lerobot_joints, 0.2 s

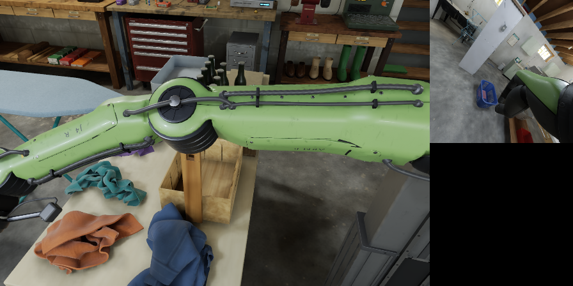R joints -36 88 32 48 86, 339 -789 305, 27 -16 -95, 96 -8 28, 0, tips 15 37 124, 16 57 125, 6 44 74, -10 40 66. Torso joints 850. Base. Camera 423 -385 773, -77 -19 -61, -24 97 1
{"j1.pos": -36.2, "j2.pos": 87.9, "j3.pos": 32.3, "j4.pos": 47.7, "j5.pos": 85.9, "grip.pos": 0, "thumb_x.pos": 15.2, "thumb_y.pos": 36.8, "thumb_z.pos": 124.2, "index_x.pos": 16.0, "index_y.pos": 57.2, "index_z.pos": 125.0, "middle_x.pos": 6.2, "middle_y.pos": 43.6, "middle_z.pos": 74.1, "ring_x.pos": -10.0, "ring_y.pos": 40.3, "ring_z.pos": 65.9, "t1.pos": 849.6, "forward.pos": 0.0, "left.pos": 0.0, "turn_left.pos": 0.0}

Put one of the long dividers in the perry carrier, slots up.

{"j1.pos": -36.2, "j2.pos": 87.9, "j3.pos": 32.3, "j4.pos": 47.7, "j5.pos": 85.9, "grip.pos": 0, "thumb_x.pos": 15.3, "thumb_y.pos": 36.5, "thumb_z.pos": 124.3, "index_x.pos": 15.7, "index_y.pos": 57.7, "index_z.pos": 125.1, "middle_x.pos": 6.1, "middle_y.pos": 43.5, "middle_z.pos": 74.0, "ring_x.pos": -10.0, "ring_y.pos": 40.3, "ring_z.pos": 66.0, "t1.pos": 849.6, "forward.pos": -0.4, "left.pos": 0.0, "turn_left.pos": -0.6}
